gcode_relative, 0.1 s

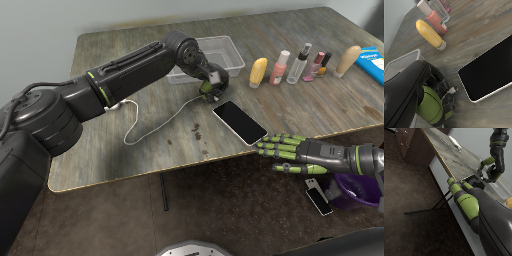R 264 -315 705, 13 20 -97, 67 70 24, 30, tips 56 104 74, 26 143 97, 5 153 103, -17 145 97, -40 122 85. L 529 -191 748, 0 0 -100, -39 92 0, 0, tips 18 -35 107, 18 -56 109, 6 -45 62, -10 -43 56, -22 -42 51. Camera 93 -20 1192, 60 -14 -79, -23 -97 0

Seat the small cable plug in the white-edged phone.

T1 G91 G1 X0.0 Y0.0 Z0.0 A0.0 B0.0 C0.0 S27.9
T2 G91 G1 X0.0 Y0.0 Z0.0 A0.0 B0.0 C0.0 S0.1
